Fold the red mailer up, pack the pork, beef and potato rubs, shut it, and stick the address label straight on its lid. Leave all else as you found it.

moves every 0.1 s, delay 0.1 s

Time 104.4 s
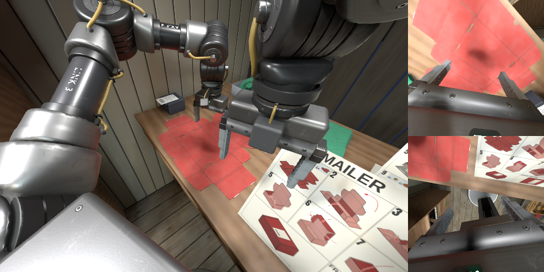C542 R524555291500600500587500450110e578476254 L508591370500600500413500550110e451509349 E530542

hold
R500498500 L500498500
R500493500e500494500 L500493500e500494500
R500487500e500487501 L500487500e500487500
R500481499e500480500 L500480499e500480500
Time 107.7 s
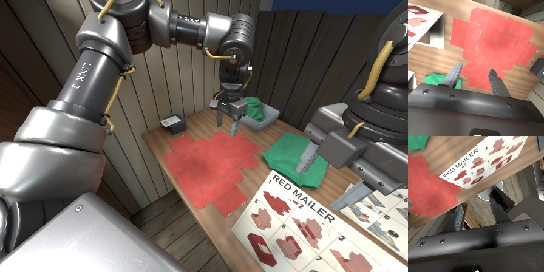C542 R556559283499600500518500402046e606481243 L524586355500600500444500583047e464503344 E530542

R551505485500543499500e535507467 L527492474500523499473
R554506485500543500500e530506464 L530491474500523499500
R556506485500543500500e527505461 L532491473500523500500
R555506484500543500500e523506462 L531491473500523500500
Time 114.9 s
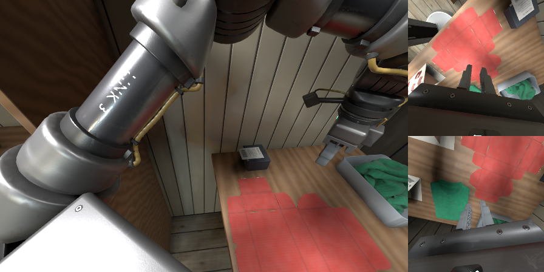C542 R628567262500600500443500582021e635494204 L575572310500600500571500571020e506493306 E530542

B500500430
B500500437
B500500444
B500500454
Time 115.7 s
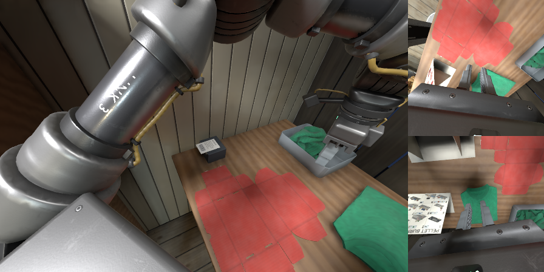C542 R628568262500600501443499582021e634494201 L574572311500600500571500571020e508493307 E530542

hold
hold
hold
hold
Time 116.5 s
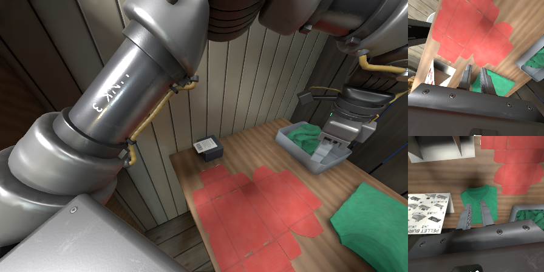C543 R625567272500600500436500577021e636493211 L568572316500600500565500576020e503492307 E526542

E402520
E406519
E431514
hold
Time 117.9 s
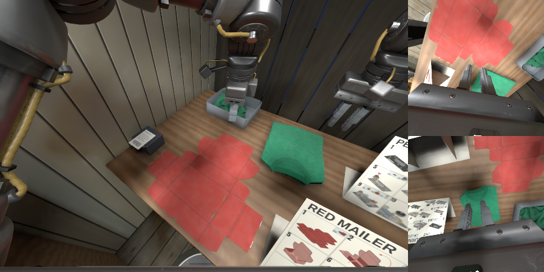C548 R589572325497600501417497555021e631495278 L523577340503600502528497596020e466494306 E500548

R472546518500528506500 L498542515503506495500
R474543515502528506500 L498540514503505495500
R474542514503527506500e498531527 L498540512502505495500e491524517
R474542515503527506500 L498540513502505495500
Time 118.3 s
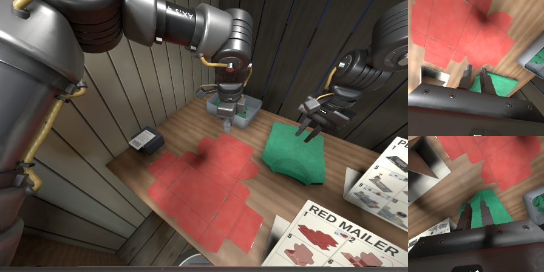C548 R577593332489599504450491586021e630509292 L522597347511599505536492593020e461507316 E500548

R473545518503528505500 L498542514502506495500
R472546520503529505500 L498542515502506495500
R472545519503528505500 L497541515502505494500
R474543517504528504500 L497541515502505494500
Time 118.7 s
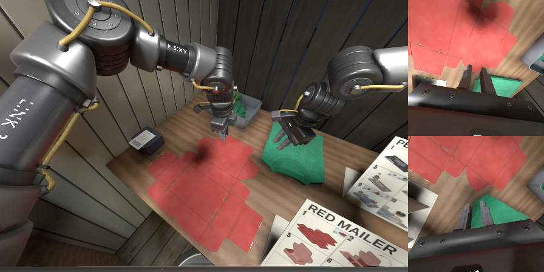C548 R566613340485598513489486598021e624522305 L522614353518598506543486589020e457520322 E500548

R476541517505527504500e477527526 L498540514502505495500
R475542517505527504500e473528527 L499540513503505495500e492537510
R475544518506528503500e467532528 L499541513502505495500e490540510
R475545519506528502500e462535528 L498540514502506495500e491541508
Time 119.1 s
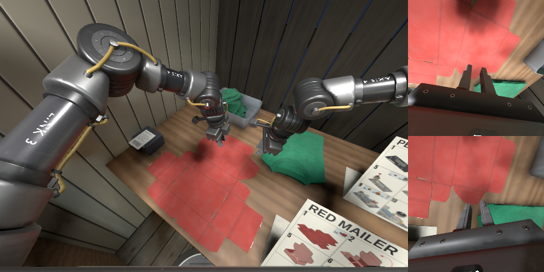C548 R557628346487597522524481595021e616530313 L521629358525596507548481586020e455531326 E500548

R477542517506526501500e461534524 L498538513501505495500e491540507
R481535514505522501500e466530518 L498532511501504495500
R487524509503516501500e475522512 L499523507501503497500
R493512504502509501500e486511506 L500512504501502498500
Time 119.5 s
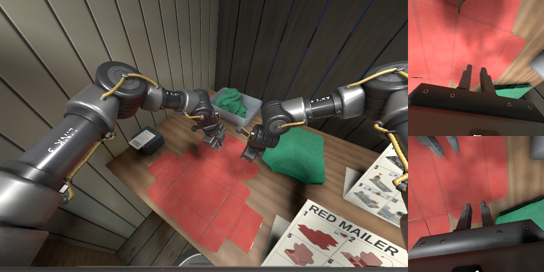C548 R547646353496594533559476577021e599546324 L521646364533594506553476581020e453549328 E500548

R498504501
hold
hold
L499500500
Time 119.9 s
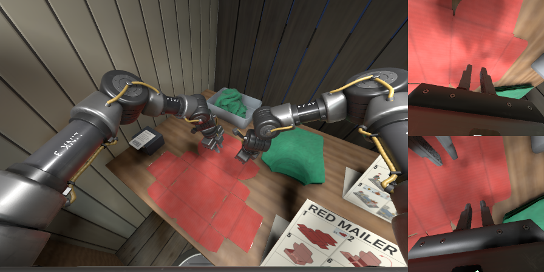C548 R545649354497594535563475573021e597547325 L520649365534594506554475581020e452551329 E500548

hold
R500508500 L500508500
R500522500 L500522500e503523500
R500530500 L500530499e503531499
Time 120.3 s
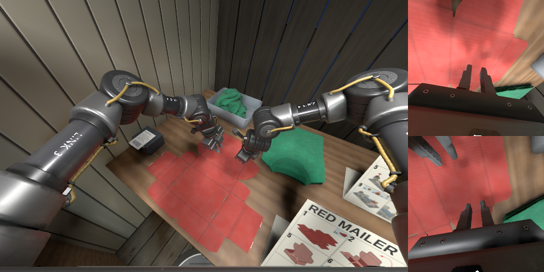C548 R545650354497594535563475573021e598548325 L520650365534594506553475581020e452552329 E500548

R500527501 L500527500e503523497
R500519501 L500519500e504516498
R500512499 L500512500e503510498
R497506498500499500500 L497507497501499500500
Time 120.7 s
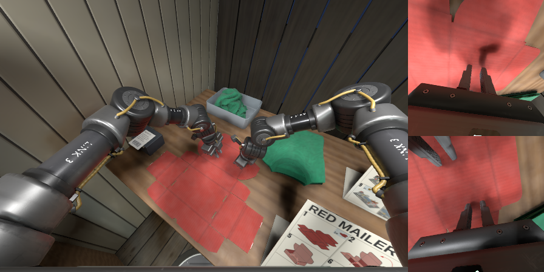C548 R545661354497594535563475573021e596556325 L520660364534594506553475581020e454562327 E500548

R493503497500498500500 L492503496501497500500
R486503496500495500500 L484503492500495500500
R479503496500493500500 L476503489499493500500
R473503494500491500500 L471503487499492501500
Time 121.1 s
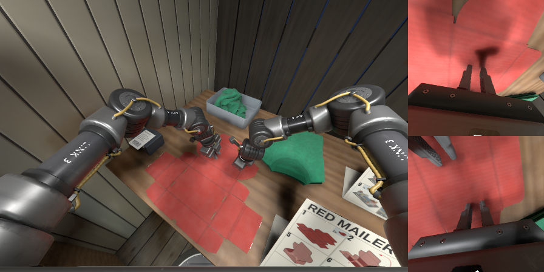C548 R543661354496594535561475575020e594558326 L517661364534593509550474582019e449562329 E500548

R470503493500491500500e481503505 L470504486499491501500
R470503493500491500500e478502505 L470504485499491500500
R470503493499491501500e481503504 L471504484499492500500
R473504494498490502500e487502503 L473504486499493501500
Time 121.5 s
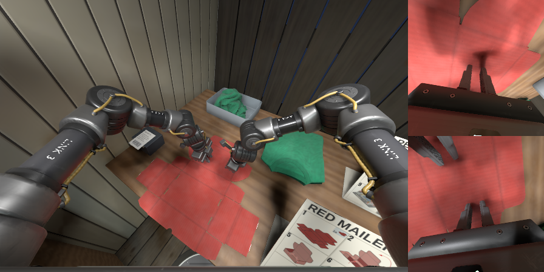C548 R532661352492594534551474582020e587558328 L507661358533593512540474588019e436561330 E500548

R479504495495490503500e495502501 L479504488499494501500
R485504496493490503500 L483504490499495501500
R487505497492490504500 L484503491499496501500
R485505496490491504500 L481503490500495501500
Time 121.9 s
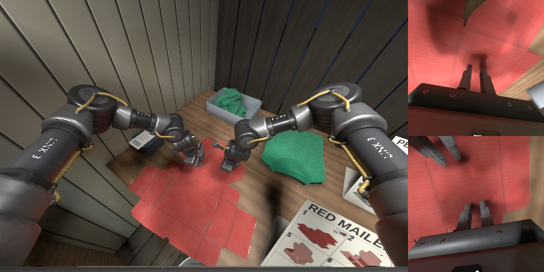C548 R524662349485595527539481590020e584558328 L498661353532593515531474591019e427560329 E500548

R481504495488494504500 L477503488500494500500
R481505495489496504500 L478504488499495500500e484497498
R485504496493498503500 L484504492499496501500e491497499
R492504498 L491504495499498501500
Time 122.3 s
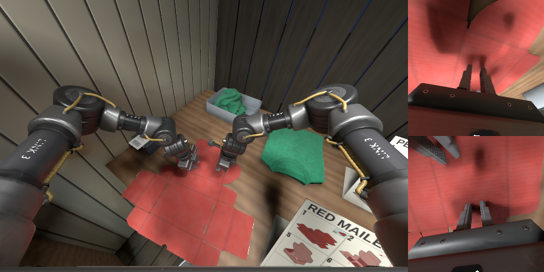C548 R518662347478597511531496595020e582559329 L491661349531593518525474593019e420559328 E500548

R497503500499500501500
R499503500
L498502499
hold
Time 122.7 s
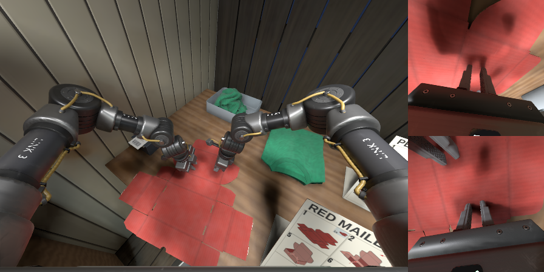C548 R516662347477597508530500595020e581559329 L489661348530594518523474594019e418559328 E500548

R499501502
R501492508500500498500 L499505500
R503482518502500496500 L499507501
R506484534504501494500e485482503
R509494546505501491500e474488503
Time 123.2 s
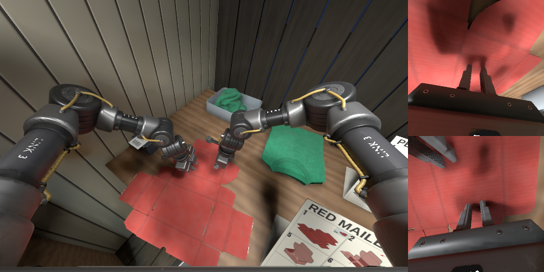C548 R517659350479597509530498595021e580556329 L490661348531594518523475594020e419559328 E500548

R510500551506501490500e469495503
R509501550506501489500e466500501
R510501551506501489500e463505500
R511501554506501489500e460511497
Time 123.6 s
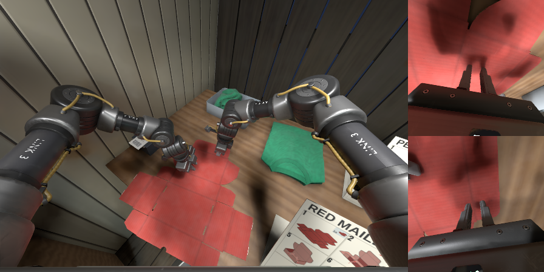C548 R521658372494598517530485594021e564555330 L490662348530594517523475594020e419559328 E500548

R509506548506501490500e461523495
R507510538505501492500e464528493
R504513523e475525493
R501513507e490516496
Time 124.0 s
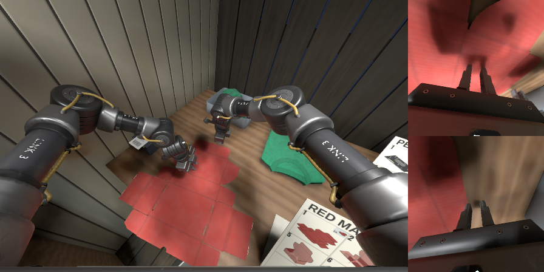C548 R525659388506597524529476593021e552562329 L490662348530594517523475594020e419559328 E500548

R498509493501500499500e504505500
R495504486
R495501489
R496501495499499501500
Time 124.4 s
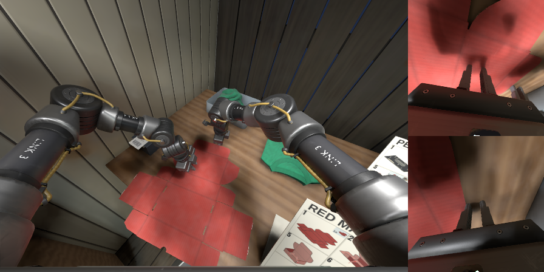C548 R524662387508596526529473592019e552565328 L489662348530594517523475594020e419559328 E500548

R496499497501497508500
R496497497503496515500
R496494496503496519500
R496493496502496519500
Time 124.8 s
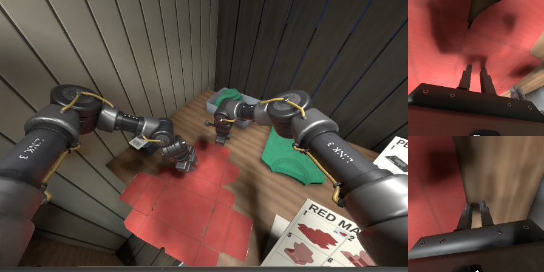C548 R524661387496595530529473592019e568563330 L489662348530594517523476594020e419559328 E500548

R495490494499499518500
R494488492495502516500
R492486490489503511500
R490485486484502506500
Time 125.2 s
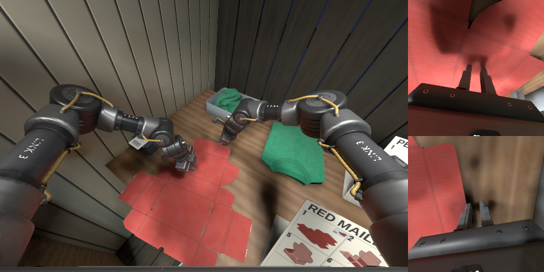C548 R524657386475592529536481591019e580562328 L489662348530594516524476594020e419559328 E500548

R487485481484501500500
R484487475487500497500e481483504
R482493467491499495500
R481502460493499495500
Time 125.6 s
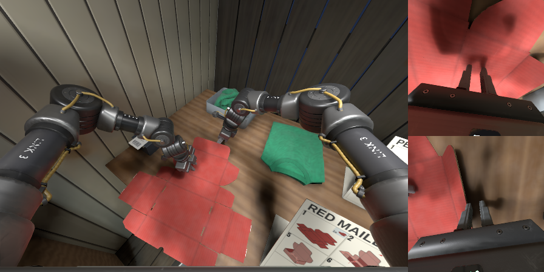C548 R521650379477596513538497592018e575556330 L489662348530594517523476594020e419559328 E500548

R484513461495500495500
R488515471497500497500
R493512483
R499507496498499499500
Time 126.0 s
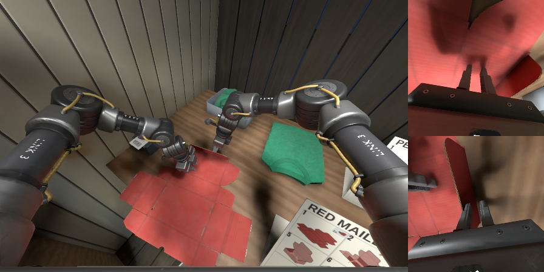C548 R515653365482598508538499592020e574558330 L490662348530594517523476594020e419560329 E500548

R505499511497499494500
R512494523495500489500
R521495530494500488500
R530500528495500489500
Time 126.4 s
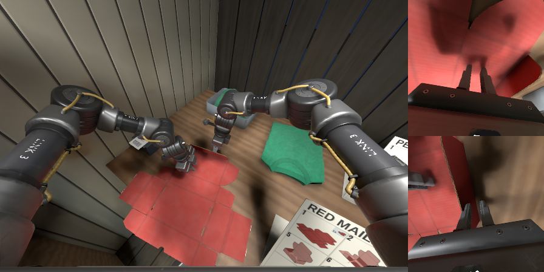C548 R517652369489599505538500593020e566556331 L489662348530594517523476594020e419560329 E500548

R538502513498500493500
R544504496
R547505483e555491500
R544506475e556491497
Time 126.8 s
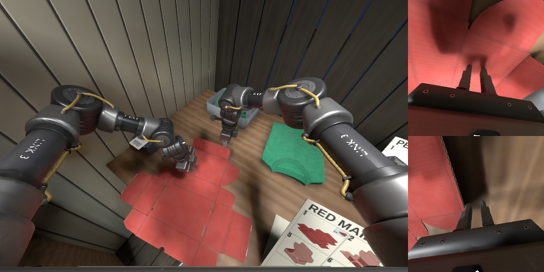C548 R532652374500600501537499593021e567555330 L490662348531594517523476594020e420560328 E500548

R530508465499498500500
R515510458499496500500
R508512452499496500500
R506512452499496500500
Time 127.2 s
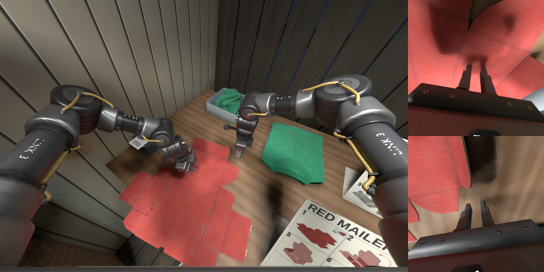C548 R545655360500600501535499594021e586553328 L489662348530594517523476594020e419559329 E500548

R506514459499496500500e517506495
R504515470
R502512482499499500500
R501508491499499500500
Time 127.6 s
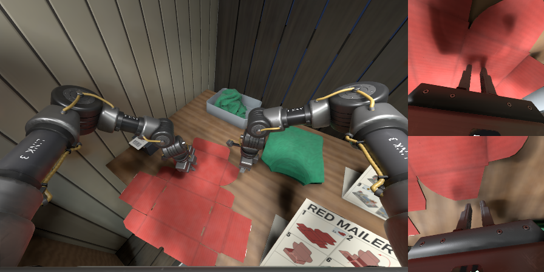C548 R547660342500600501530500595021e595556326 L489662348530594517523476594020e419560329 E500548

R501504497
hold
R500501502500500500500
hold
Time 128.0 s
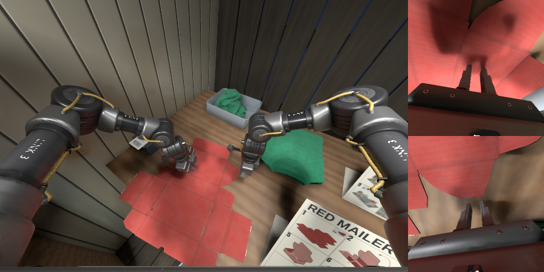C548 R548662340500600500530500596021e596558326 L489662348530594517523476594020e419560329 E500548

hold
hold
hold
R500501502
R500501503
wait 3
R499501498500501500500
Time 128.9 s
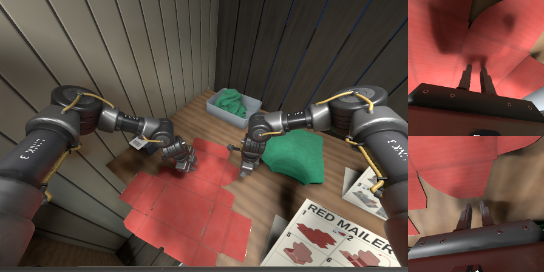C548 R548662340500600500530500596021e596558326 L489662348530594517523476594020e419560329 E500548

R498502496500502500500
R499507497
R498510500
R492508505
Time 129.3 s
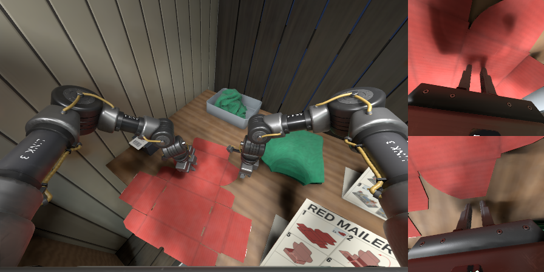C548 R547664338500600500531500595021e596559326 L489662348530594517523476594020e419560329 E500548

R485504508
R486502507
R490501505501500501500
R492500504508500499500
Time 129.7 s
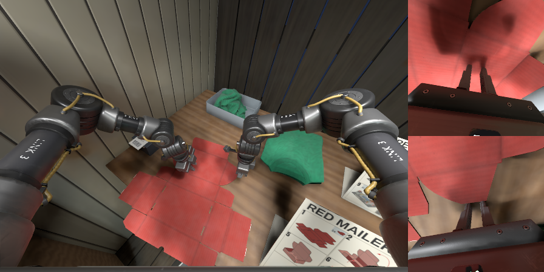C548 R544665340502600500532500595021e591560327 L489662349529594517523475594020e419560329 E500548

R492498504515500497500
R491496504518500497500e489495504
R491494504519501498500e487497504
R490490504518504502500e493498502
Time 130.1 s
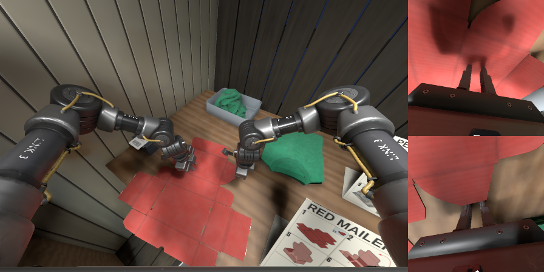C548 R544662341508598520532479592021e588559328 L488661349529594517523475594020e419559329 E500548

R488487504516505507500
R486485505511504514500
R482485506506502519500
R475484510501500521500
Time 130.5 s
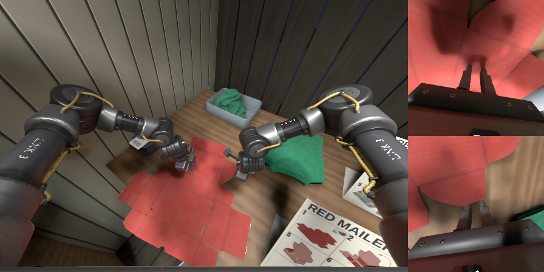C548 R541657342497592538542466584019e594558326 L488662349529594518524475594020e419559329 E500548

R468486514498498519500
R464491516493497511500
R466498514488497502500e473494509
R468505512486497498500e461496512
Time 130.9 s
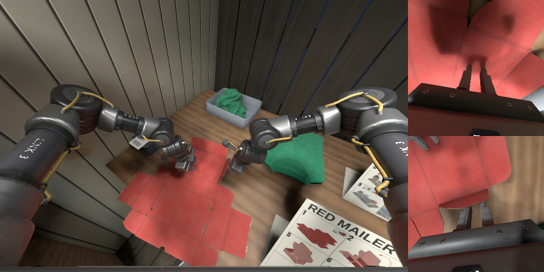C548 R530652346482593531544479587021e599558324 L489662349529594518524475594020e419559328 E500548

R472514512486498497500e458502511 L502504500
R480522510486498497500e464511507 L498495504499501501500
R487525507487498498500e471516504 L491486511498502503500
R494519504492498499500 L477487523497504506500
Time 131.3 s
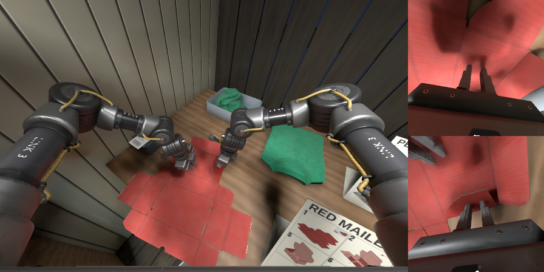C548 R520658350485598511540496591021e583558328 L488660349528595516525476594020e420558328 E500548

R498513501 L466496529496507510500e500492500
L463500532496508511500e505497501
R500504500 L464502531495507511500e512499502
L463503533495507511500e518500504
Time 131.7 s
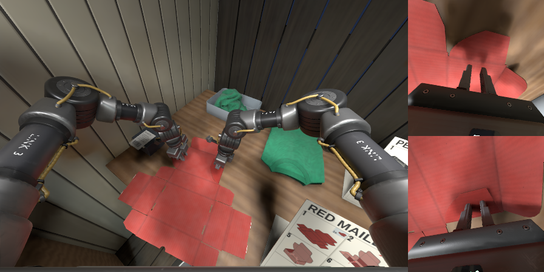C548 R519662351486599506539500592020e578562329 L475658362517598509536486592020e420554329 E500548

L463502535495507512500e523507503
L470505528496506510500e521516501
L479508519497504507500e519517500
L487508511499503504500
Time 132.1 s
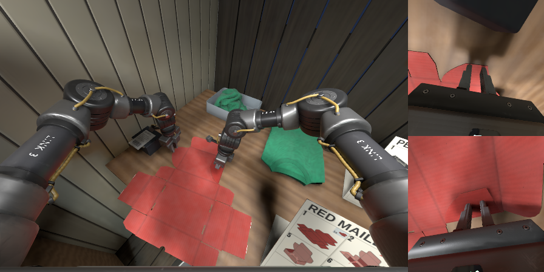C548 R519662350486599506539500592020e578562329 L461660374503600501546498589020e428557329 E500548

L493505507
L497502503500500501500
hold
hold
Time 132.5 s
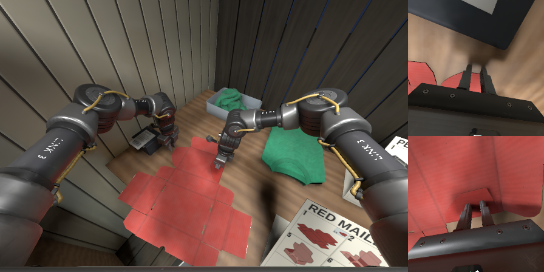C548 R519662350486599506539500592020e578562329 L458661376500600500547500588020e431560330 E500548

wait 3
L500501501
hold
L500501501
L500501501
hold
hold
L496500501500499500500
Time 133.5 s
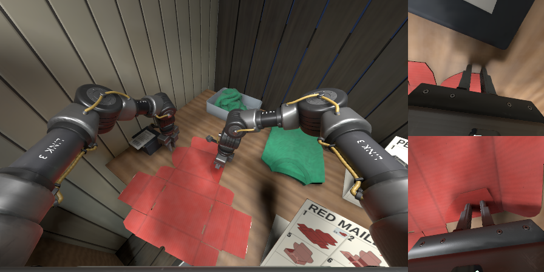C548 R519662350486599506539500592020e578562329 L458661376500600500547500588020e432560330 E500548

L492501502500497500500
L493506502
L499510500
L509508497
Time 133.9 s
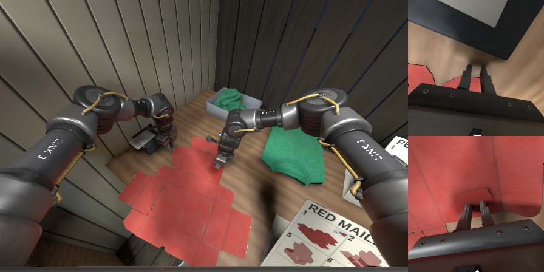C548 R519662350486599506539500592020e578562329 L456663376500600500545500590020e430560329 E500548

L516503495
L514501496
L506501498501500499500
L505500499506501496500
